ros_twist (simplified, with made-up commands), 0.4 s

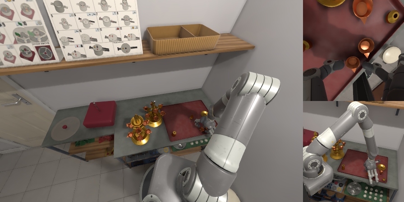R 524 -144 33, -3 -4 -100, -47 -88 5, 47, tips 0 -36 158, 30 125 157, 0 34 160, -30 125 157. Base. Head 18 50. Camera 13 180 908, 61 19 -77, 30 -95 0

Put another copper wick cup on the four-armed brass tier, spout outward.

twist: {linear: {x: 0.000, y: 0.001, z: -0.004}, angular: {x: 0.00, y: 0.00, z: 0.00}}
gripper: {position: 0.039}
thumb: {thumb_x: 0.000, thumb_y: 0.009, thumb_z: 0.000}
index: {index_x: 0.000, index_y: 0.000, index_z: 0.000}
middle: {middle_x: 0.000, middle_y: -0.013, middle_z: 0.000}
ring: {ring_x: 0.000, ring_y: 0.000, ring_z: 0.000}
cmd_vel: {linear: {x: 0.000, y: 0.000}, angular: {z: 0.000}}
head: {pan: 0.00, tilt: 0.00}
